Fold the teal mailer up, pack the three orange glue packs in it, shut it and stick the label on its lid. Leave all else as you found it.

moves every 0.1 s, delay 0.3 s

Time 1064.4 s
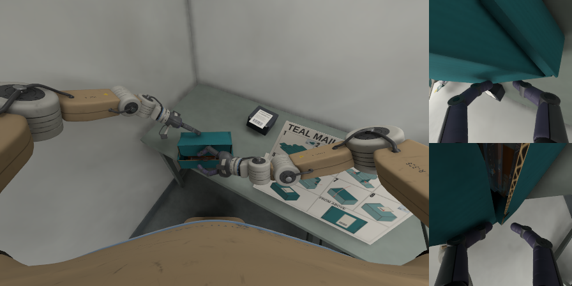C555 R484631315417542537501567426032t500478645i500526647e591574291 L478629351573568508448547571031t500528644i500480642e404551299 E500555

R504496489t500494501 L499512496514503505500t500511502i500485504
R504496488t500496501 L500512496514503504500t500518501i500476504
R504496488t500498500 L501508496514503503500t500508500i500477503
R502497490t500501500 L501505496509502503500t500505500i500479502
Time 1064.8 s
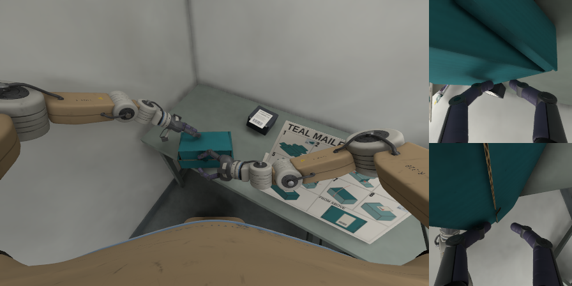C555 R485631311417543537501567426036t500474646i500526647e593575291 L478631351569569520448528581040t500533645i500477643e400551298 E500555

Rt500502499 Li500484501
L500504496501500502500i500487501
Lt500499500i500492500
Li500495500
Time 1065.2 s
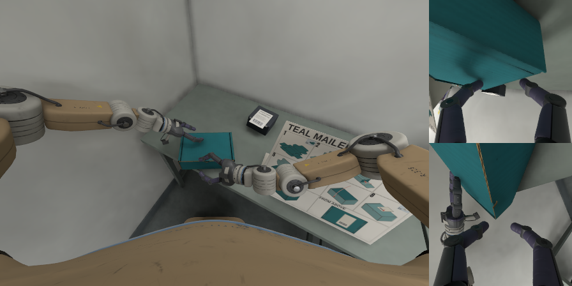C555 R486630308417543537501567426038t500471646i500526647e595576289 L478632351568568528450515585069t500543646i500457646e399551297 E500555

Li500498500
Li500500501
L501503497i500501501
Li500503501
Li500504500
Li500505500
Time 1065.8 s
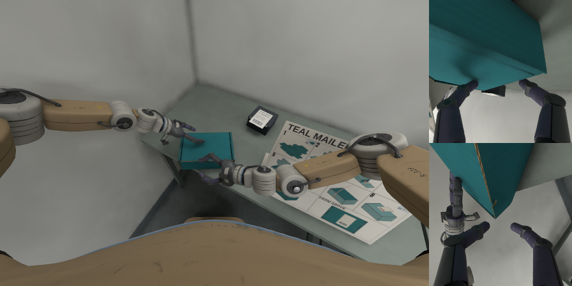C555 R486630308417542537501567426037t500473646i500526647e595576289 L478633350568568528450515585073t500542646i500452647e399551297 E500555

Li500506500
Li500507501
L499500499t500502500i500505500
L499493501i500505501
L500486503502501502500i500506500
L501482502502504502500i500503500
L502482501503507502500t500497500i500503500
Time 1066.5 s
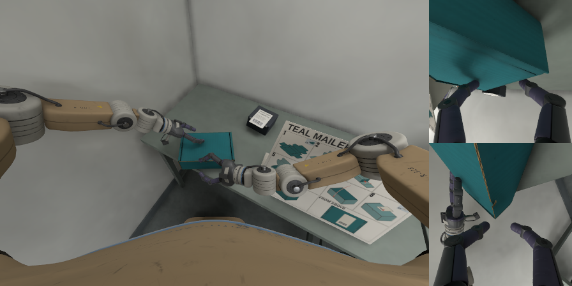C555 R486630308417542537501567426037t500473646i500526647e594576289 L478632350567568528450515585071t500543646i500456647e398551297 E500555

L504484501504510503500t500489499i500513498
L506485503504512504500t500495500i500505500
L508487505505513504500t500496500i500505500
L509489506505513504500t500489499i500515498
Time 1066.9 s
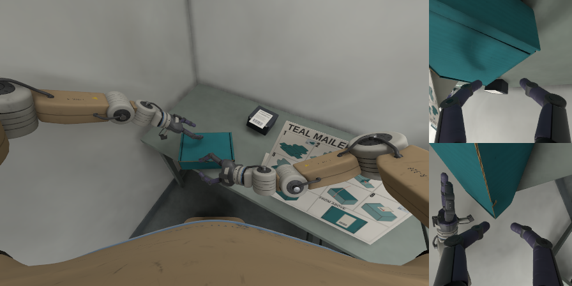C555 R486630307417542537501567426037t500473646i500526647e595576289 L479626351568569525457510590062t500540646i500461646e399546298 E500555

L510489507505513504500t500497500i500505500
L511490507504513504500t500489499i500516497
L512492507504513504500t500501501i500496501
L510494505504510503500i500496501
